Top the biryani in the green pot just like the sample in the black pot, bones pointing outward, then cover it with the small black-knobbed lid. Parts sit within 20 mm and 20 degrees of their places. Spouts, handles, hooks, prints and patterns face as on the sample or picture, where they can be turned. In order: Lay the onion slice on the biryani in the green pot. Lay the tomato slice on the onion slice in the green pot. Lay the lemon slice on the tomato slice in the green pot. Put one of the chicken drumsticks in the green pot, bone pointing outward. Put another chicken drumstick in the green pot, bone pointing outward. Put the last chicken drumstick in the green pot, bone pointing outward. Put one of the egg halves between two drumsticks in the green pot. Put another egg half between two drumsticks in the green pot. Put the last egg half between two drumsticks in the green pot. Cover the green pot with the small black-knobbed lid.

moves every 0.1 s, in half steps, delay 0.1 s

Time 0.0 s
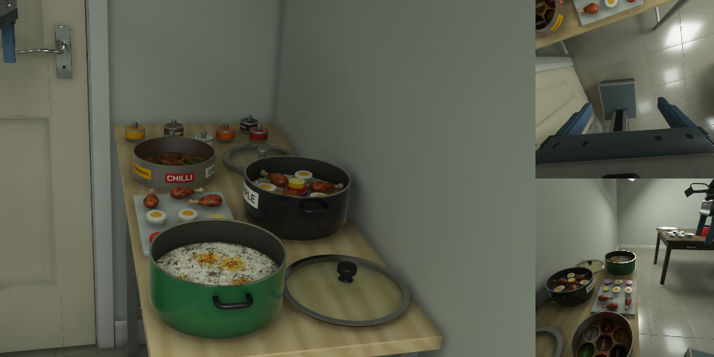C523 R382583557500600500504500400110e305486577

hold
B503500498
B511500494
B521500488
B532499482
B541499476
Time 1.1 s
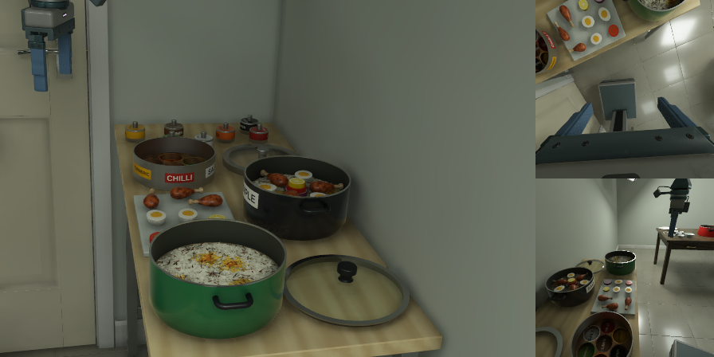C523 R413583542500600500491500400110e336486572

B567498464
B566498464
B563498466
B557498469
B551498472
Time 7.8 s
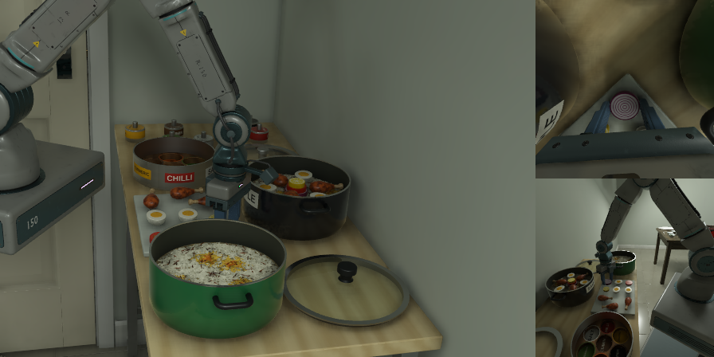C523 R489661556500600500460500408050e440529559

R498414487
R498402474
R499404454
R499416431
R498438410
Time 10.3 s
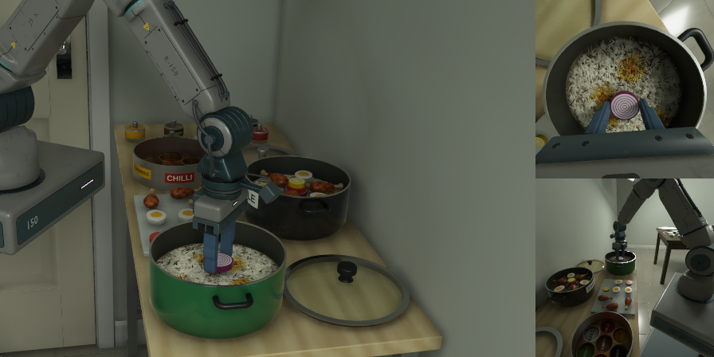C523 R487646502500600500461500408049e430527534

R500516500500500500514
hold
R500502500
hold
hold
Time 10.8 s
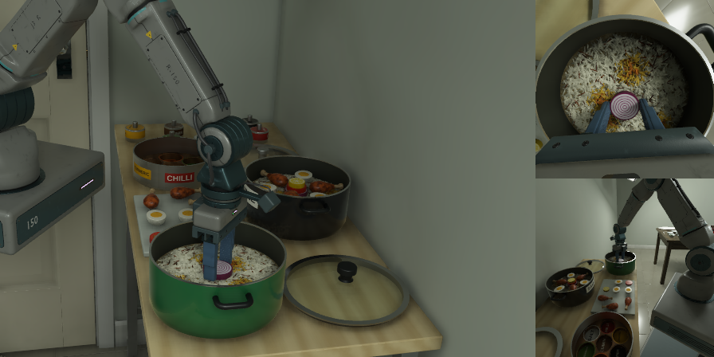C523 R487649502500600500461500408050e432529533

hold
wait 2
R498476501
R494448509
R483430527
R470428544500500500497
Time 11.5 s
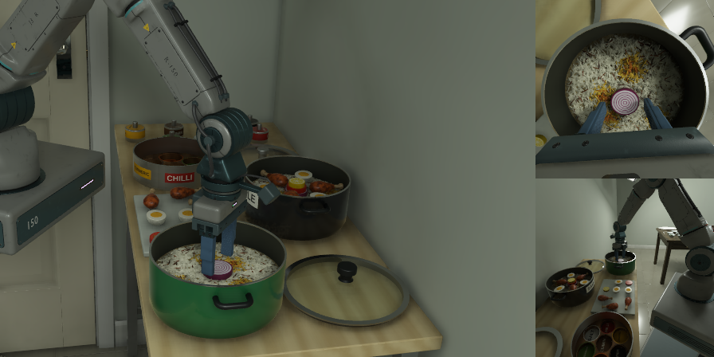C523 R487644503500600500461500408063e429526535

R459440562
R449460577500500500497
R446480582
R445496585
R445514585
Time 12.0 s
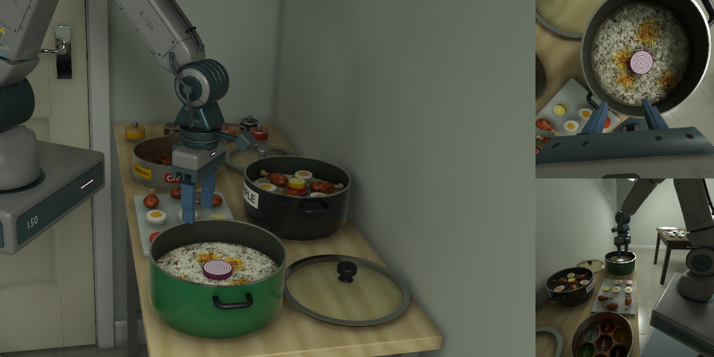C523 R475630520501600500461500408057e414514547

R447528581
R453546574
R457560566
R464574556
R470580544
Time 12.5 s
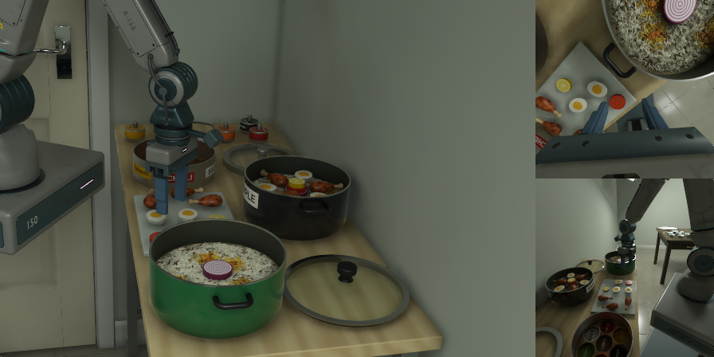C523 R462640541500600500461500408057e410511554

R480574530
R489560515
R495534506
hold
R500500500
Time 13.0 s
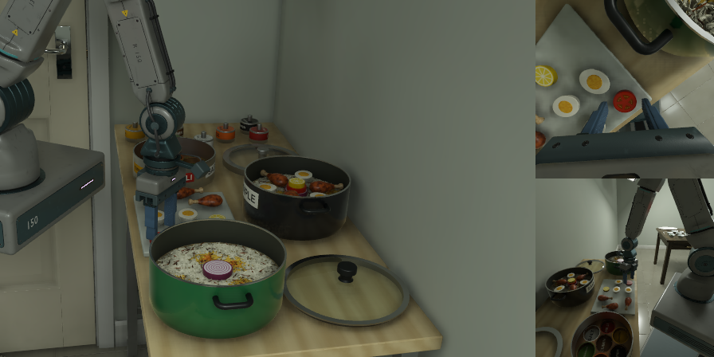C523 R457657548500600500461500408057e423517554

hold
R500500500
hold
R500506500500500500497
R500516500
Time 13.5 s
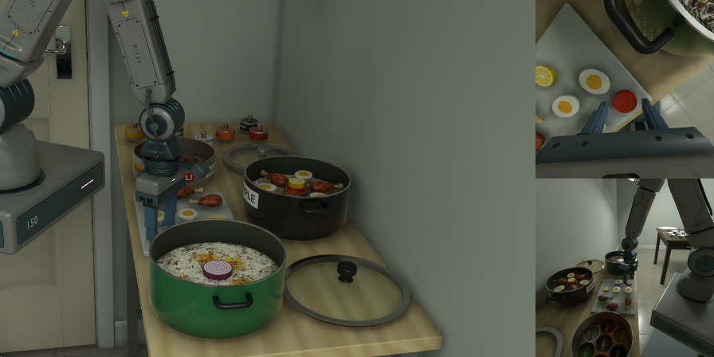C523 R457657548500600500461500408057e423517554

R499520498500500500497
R499516498
R500510500500500500497
hold
hold
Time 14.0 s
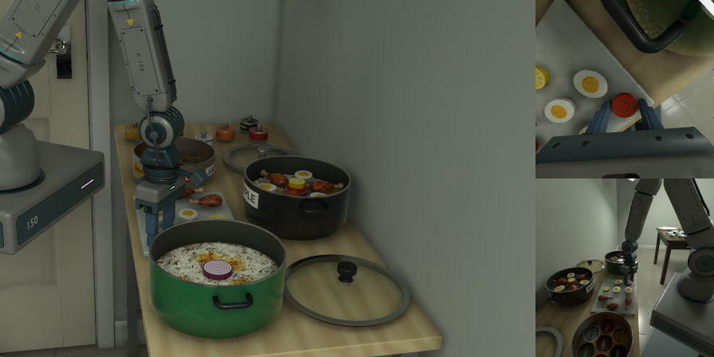C523 R457661548500600500461500408048e426519554

R499500498500500500497
hold
R500500500500500500497
hold
R500500500500500500497
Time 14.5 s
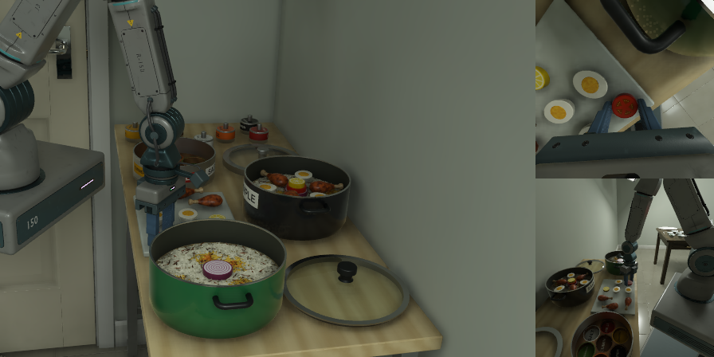C523 R457661548500600500461500408043e427519553

hold
hold
hold
R500500500500500500497
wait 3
R500500500500500500497
hold
hold
R500474500
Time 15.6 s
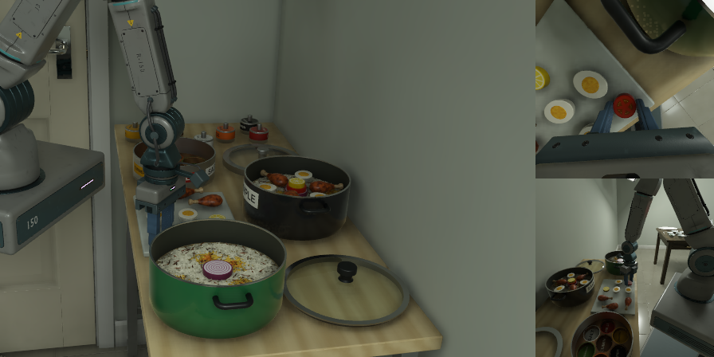C523 R457661548500600500461500408038e427519553

R502444496
R508416484
R519404471500500500497
R531410455
R541424438
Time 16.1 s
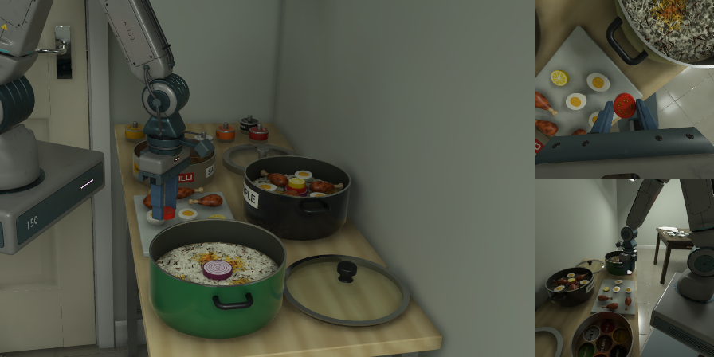C523 R460642544501600500461500408037e412512555

R552442422
R556456414
R558472410
R560484406
R560498406
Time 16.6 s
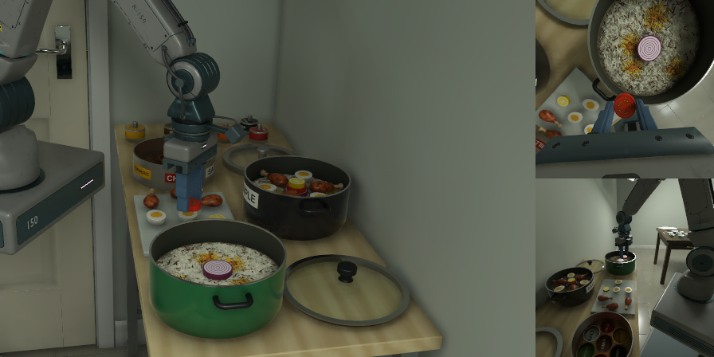C523 R474629522500600500461500408036e412512549

R558508410
R548520427
R535526447
R517518473
hold
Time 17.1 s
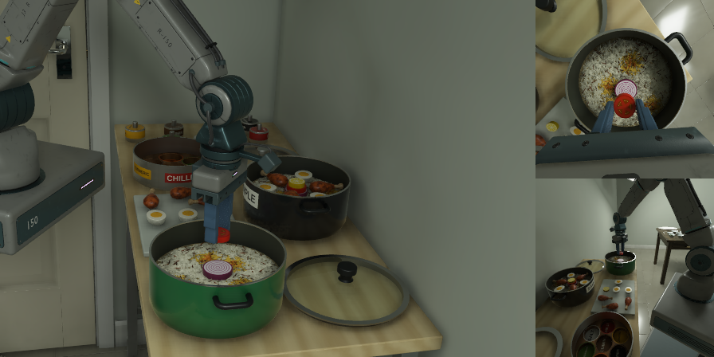C523 R487633502500600500461500408036e424522538

R500498500
hold
R500504500
R500522500
R500544500
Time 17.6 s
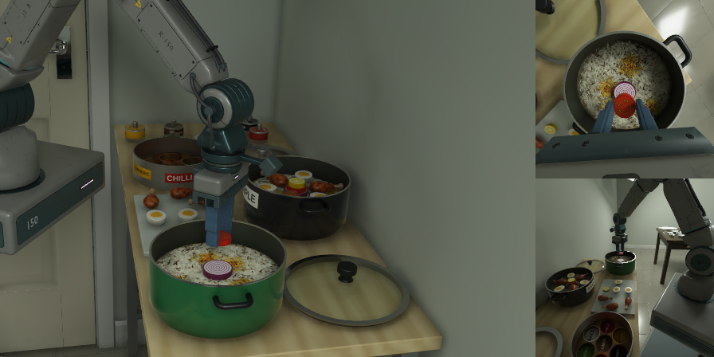C523 R487634502500600500461500408036e425522537

R502552499
R500546500
R498532501
R500522500500500500519
R500512500
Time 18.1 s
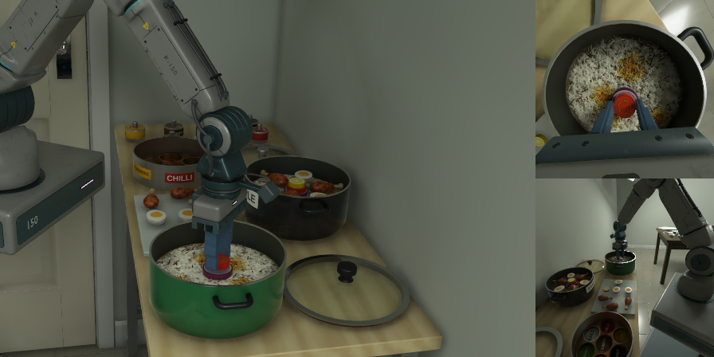C523 R487645502500600500461500408038e430527534

hold
hold
hold
hold
R499470506
R500442517500498500497
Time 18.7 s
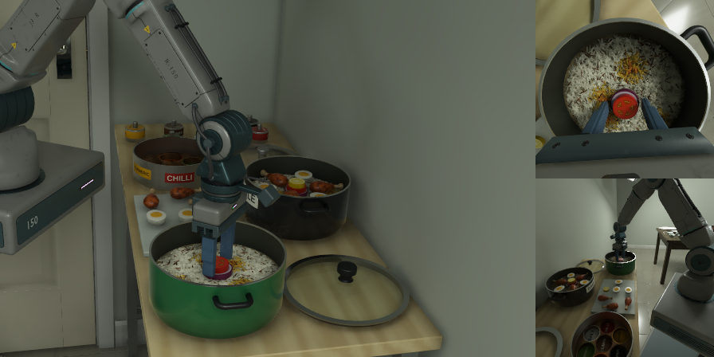C523 R487646502500600500461500408055e431528534

R497434547500492500500
R495442578500486500497
R496460600500482500500
R493480609500478500500
R494500611501476502500
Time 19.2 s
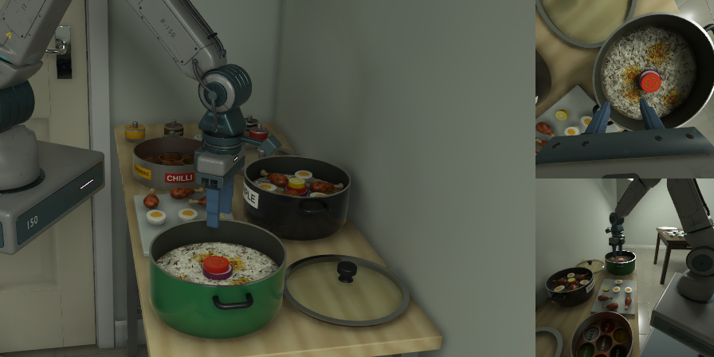C523 R486632520500600500472500404049e422519544

R494510611501476502500
R494520611500474500500
R495530608500474500500
R495540605500476500500
R494550601500476500500
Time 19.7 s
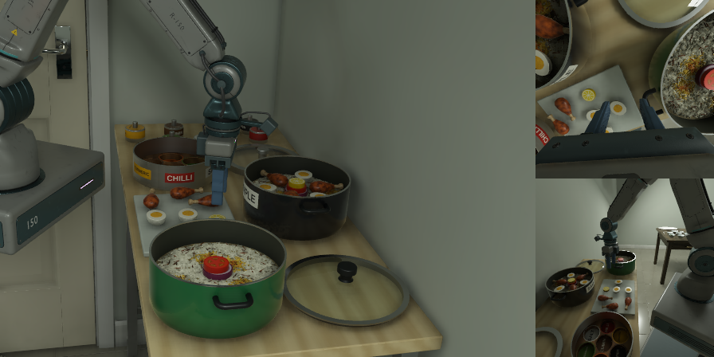C523 R484637550500600500495500400049e421516555

R494562591500478500500
R495570581501482502500
R496570560501488502500
R498560538502494499500
R499534518
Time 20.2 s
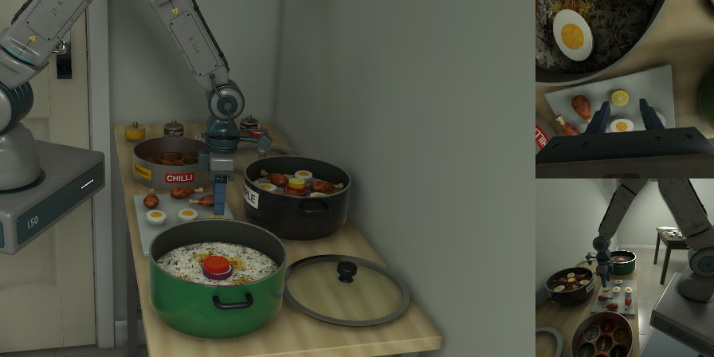C523 R483654571499600500511500401049e432522563

R499510506
hold
hold
R500512497500500500497
R500522497
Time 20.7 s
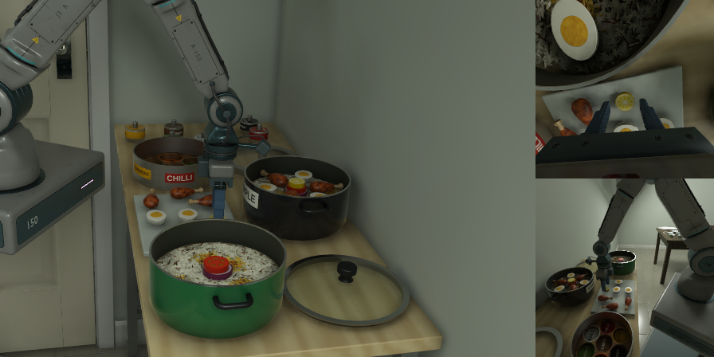C523 R483657573500600500512500401049e435525564

R502522499500500500497
R502512499
R500506500500500500497
hold
hold
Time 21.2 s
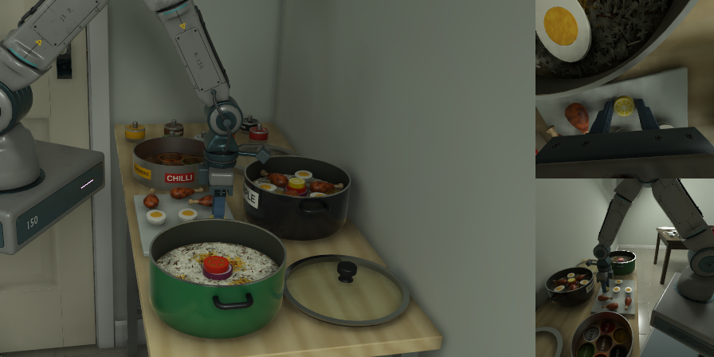C523 R483661572500600500512500401040e438527564

R500498500500500500497
hold
R500500500500500500497
hold
R499500498500500500497
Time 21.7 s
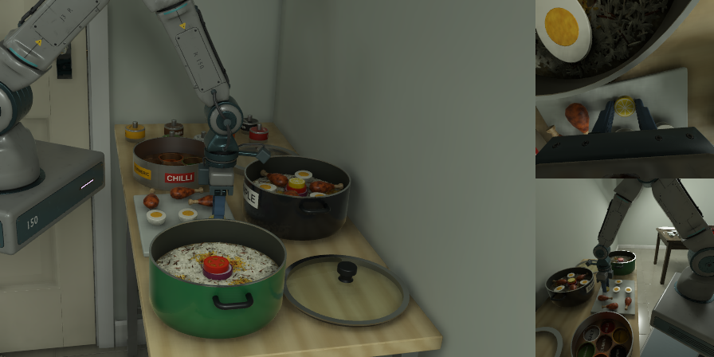C523 R483661572500600500512500401035e438527564

hold
hold
hold
R500476497
R500448490
R500428466
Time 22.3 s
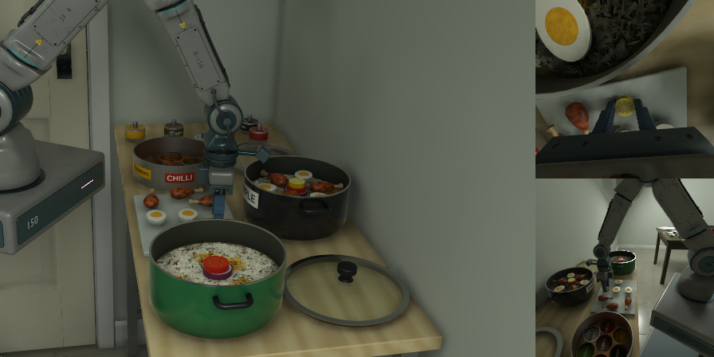C523 R483659572500600500512500401034e437526564

R502422442
R505426422
R505438412
R506448404
R507456398
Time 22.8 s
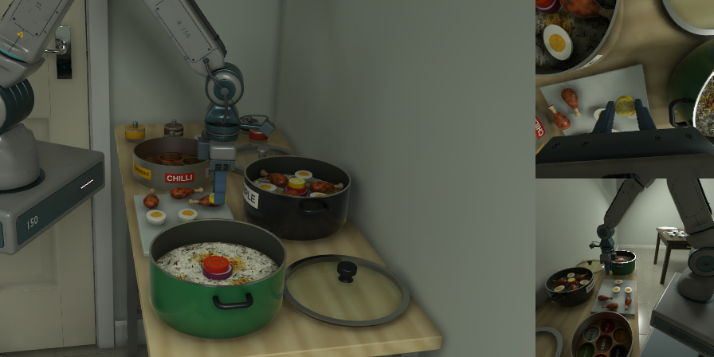C523 R484640556500600500512500401034e424517556

R505464395
R505468395
R506474394
R505482392
R505494392
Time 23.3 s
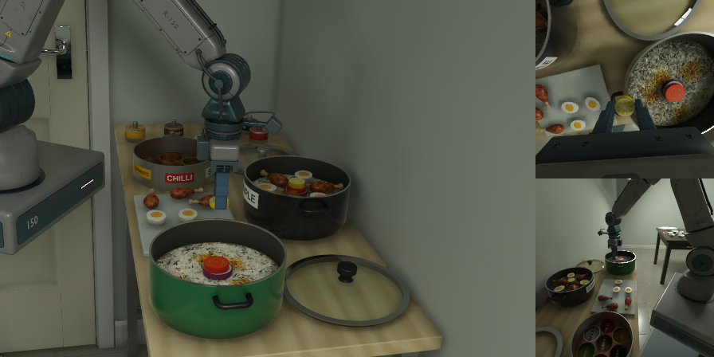C523 R486630528500600500512500401034e419517546

R505504395
R505518415
R504526440
R502518469
hold
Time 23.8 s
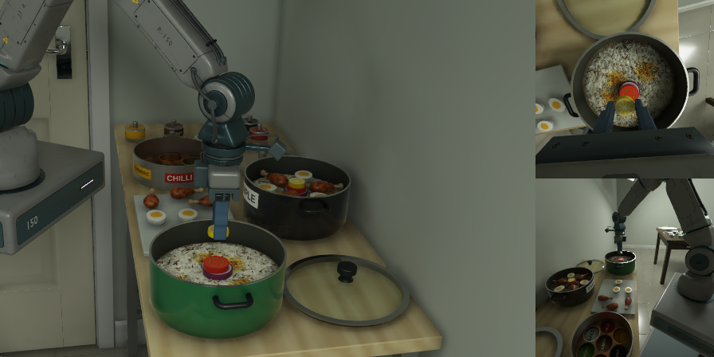C523 R487633503500600500512500401034e423522534

hold
hold
R501520502
R501540502
R503544500
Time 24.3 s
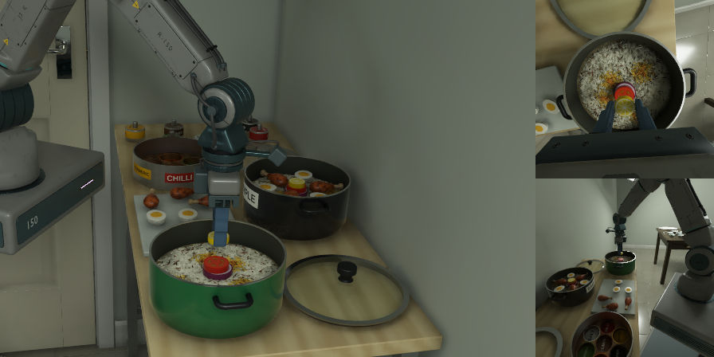C523 R487635502500600500512500401034e424523533

R503536500
R500526500
R498518501500498500513
R500508500
hold
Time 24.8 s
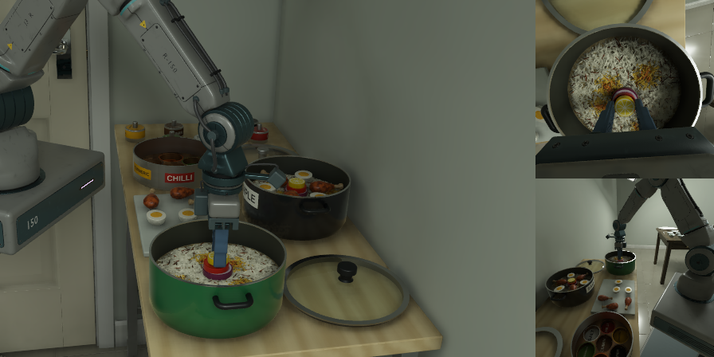C523 R487644502500600500512500401035e428527531

hold
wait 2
R496476508502502499500
R491454521502504499500
R475450548499514498500
R464460573498526501500
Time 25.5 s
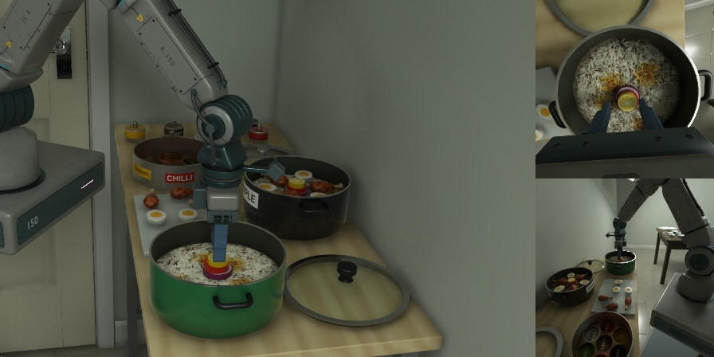C523 R486639504500600500511500401047e425524533

R458474588500540500500
R456486592500550500500
R454494593501556502500
R455500595501558502500
R455506595501560502500
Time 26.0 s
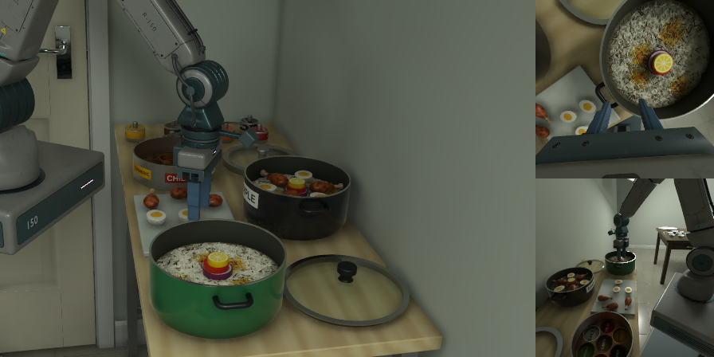C523 R475633527501600500473500404047e415514549

R456510592500560500500
R456514592500560500500
R456516592501560502500
R456520592501560502500
R456524592500560500500
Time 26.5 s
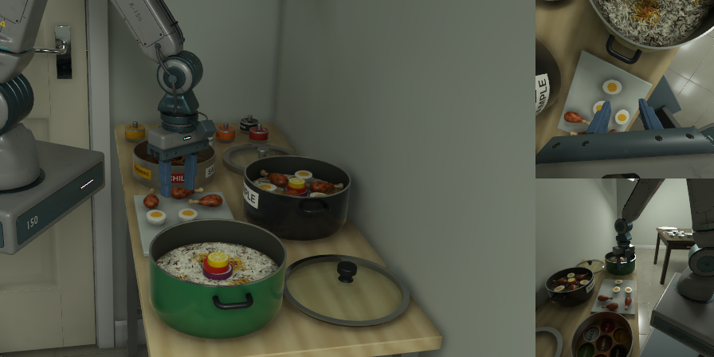C523 R463636552500600500426500433047e407509561

R457530591500560500500
R458534588500558500500
R460540584500550500500
R463546579502538499500
R470548561503524500500
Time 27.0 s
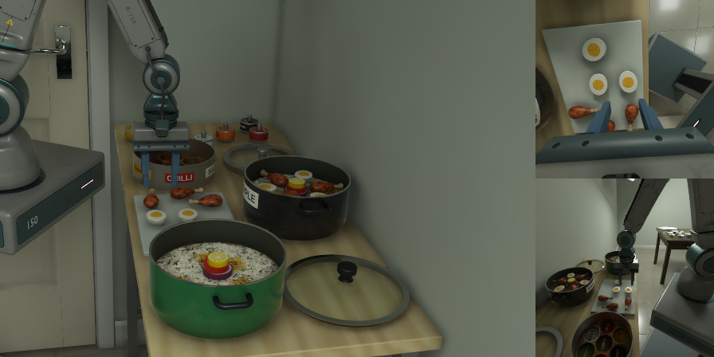C523 R452644577500600499402500480047e407510571

R479542543501512502500
R491524521
R498508507
hold
hold
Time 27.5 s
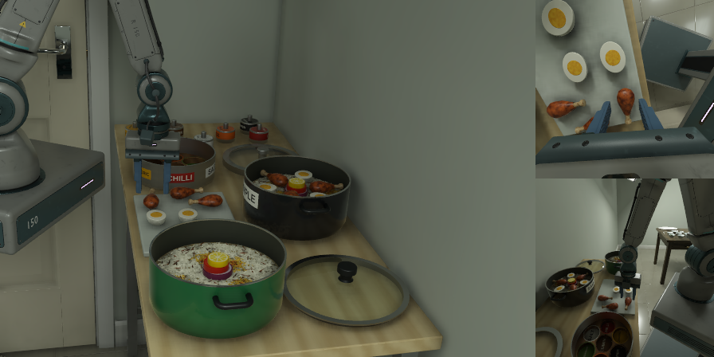C523 R447653587500600500400500491047e414513579

R500520497500498500497
R498538494
R498538497500498500497
R499526498
R500512500502500499497
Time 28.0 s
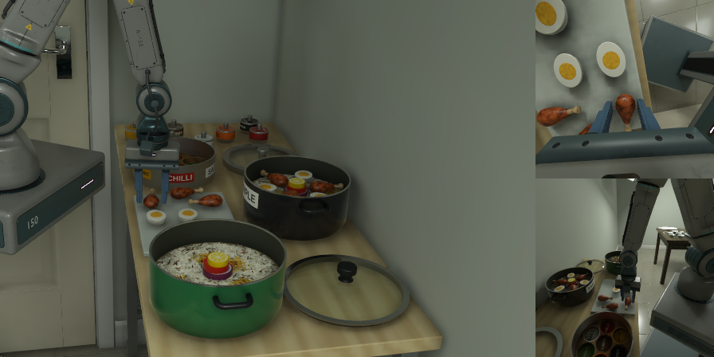C523 R447659586500600500401500490041e420516580

hold
R500500500500500500500
R498500501500500500497
R500500500
R499498498500500500497
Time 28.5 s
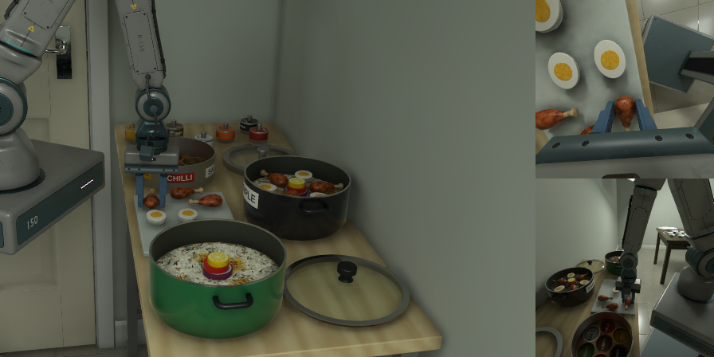C523 R447661586500600500401500490035e422517580

hold
R500500500500500500497
hold
hold
hold
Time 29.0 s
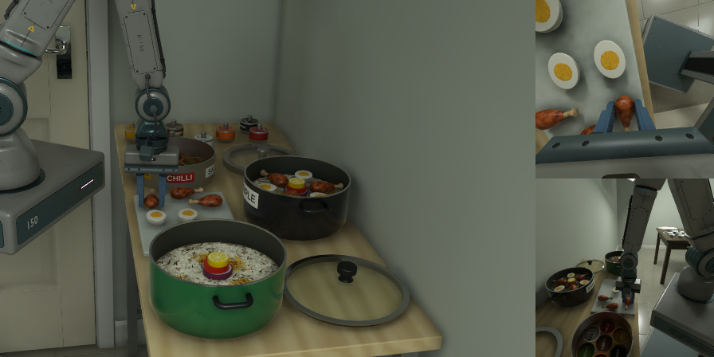C523 R447660586500600500401500490032e422517580

R502476496
R505450489500498500500
R511434467500494500500
R523428446500490500500
R531434428500484500500
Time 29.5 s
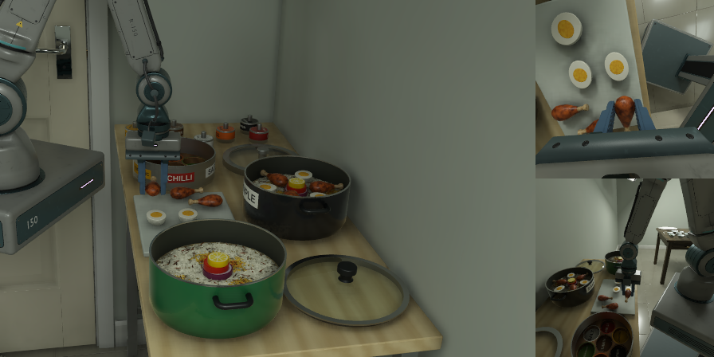C523 R449650581500600500401500487032e413512576

R534446418500476500500
R537458411498472501500
R539464407498472501500
R540468406500472500500
R540472406500470500500
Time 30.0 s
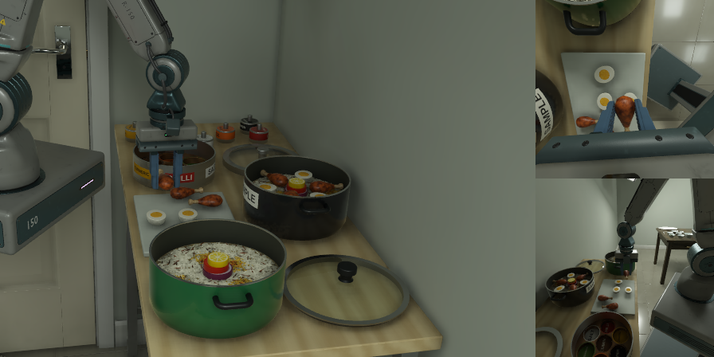C523 R458636558500600500406500465032e404508564

R540478406499470498500
R540480406499470498500
R541484403500472500500
R541488403500472500500
R541496403500474500500
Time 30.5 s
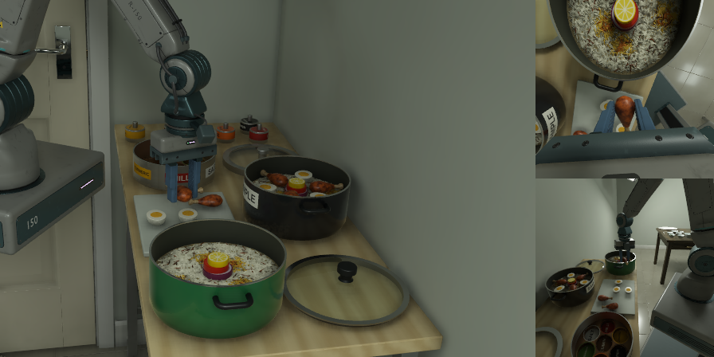C523 R469631532500600501420500441032e409510556

R539502407499480498500
R532510422499488498500
R523514443500494500500
R513510471
hold
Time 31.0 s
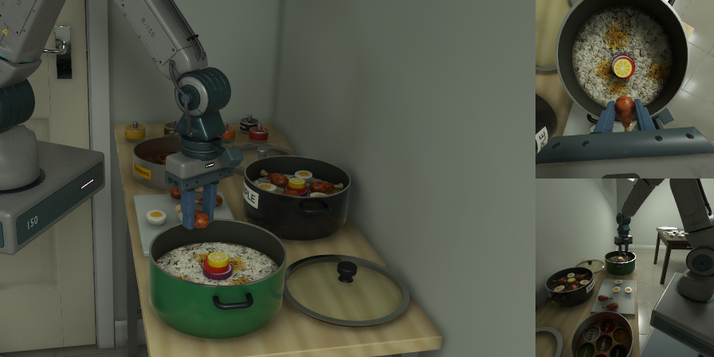C523 R478633511500600501428500430032e419517545

hold
hold
R503520500
R503538500
R503548500
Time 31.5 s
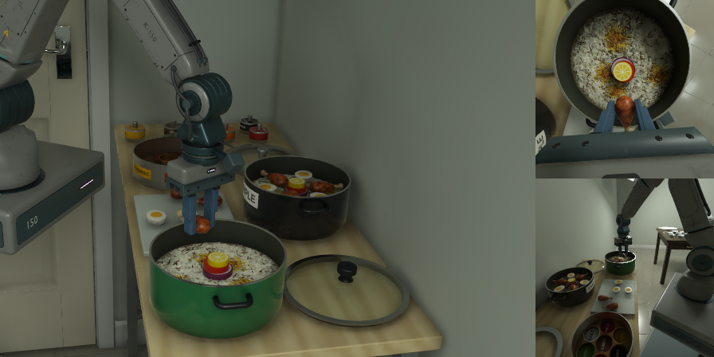C523 R478636511500600500428500430032e421518544

R500548500e521518482
R500542500
R499534498
R500524500
R500516500499500498512
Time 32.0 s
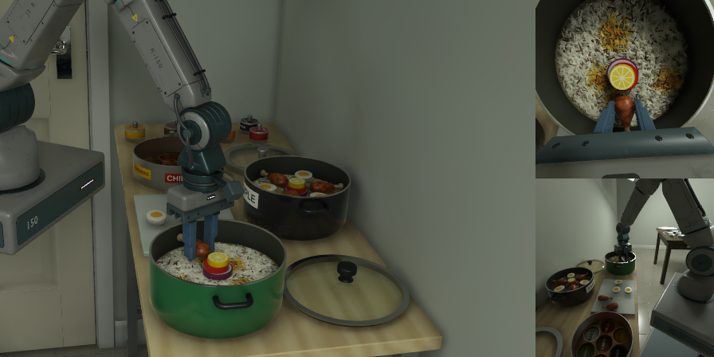C523 R478647511500600501428500430032e427522540

hold
hold
R500500500
hold
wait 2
R500474503
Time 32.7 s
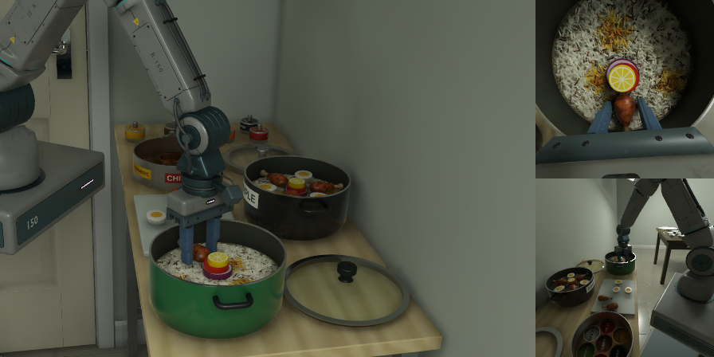C523 R478648511501600500428500430044e428523540

R499446508500498503500
R493426528498492501500
R488424551500486500500
R484444576500476500500
R481470593500464500500
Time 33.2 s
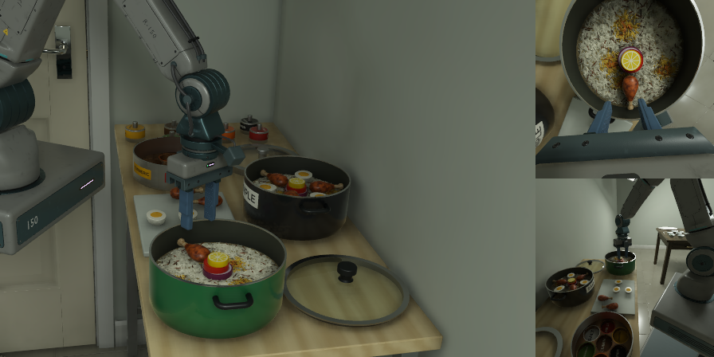C523 R477633519500600500434500425044e419516546

R480494601501458502500
R478508603501456502500
R478518603500454500500
R480522601500454500500
R479528600501454502500
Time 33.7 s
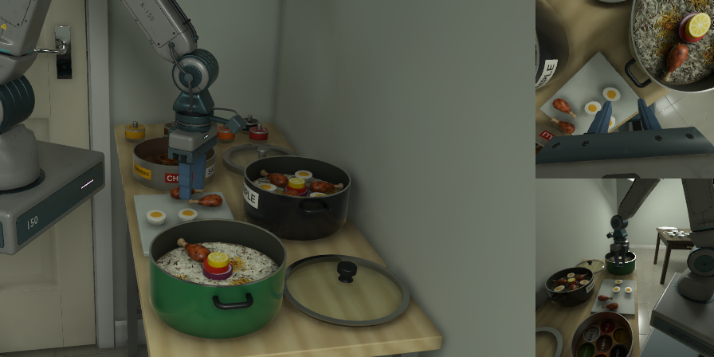C523 R471633547500600499469499405044e411511556

R479530597501454502500
R479532597500456500500
R479534597502454499500
R479538597502454499500
R481538596500456500500
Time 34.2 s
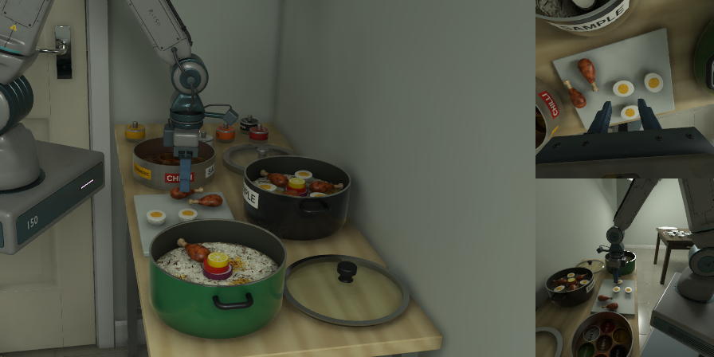C523 R466642573500600500512500401044e414512563

R481540596500462500500
R483538592500472500500
R484532576500482500500
R488524558
R494512532503498500500
